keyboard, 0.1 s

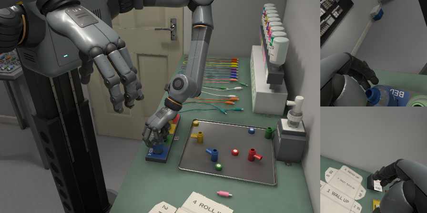R -98 223 423, 0 100 0, 79 0 -61, 96, tips 17 -13 122, 29 106 124, 6 107 125, -18 107 121. L -35 651 809, 0 100 0, 84 0 55, 49, tips 17 -14 124, 26 -79 125, 6 -80 125, -13 -41 58. Base. Camera 729, -2 53 85, 100 4 0

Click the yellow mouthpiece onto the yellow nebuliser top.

L> d9 r13 w3 k1 e1 j1 z7 thumb 0 -1 0 ring 0 0 2
